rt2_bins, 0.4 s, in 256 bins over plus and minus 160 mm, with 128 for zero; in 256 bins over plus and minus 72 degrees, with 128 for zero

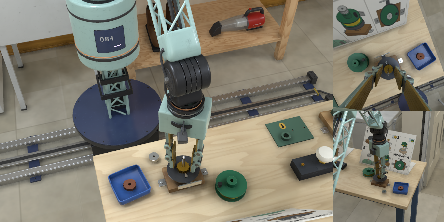R 881 83 90, 0 0 -100, -51 -86 0, 47. Camera 1510 -137 1052, -64 18 -75, 28 96 -1

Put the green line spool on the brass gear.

0 137 143 184 128 128 111 187
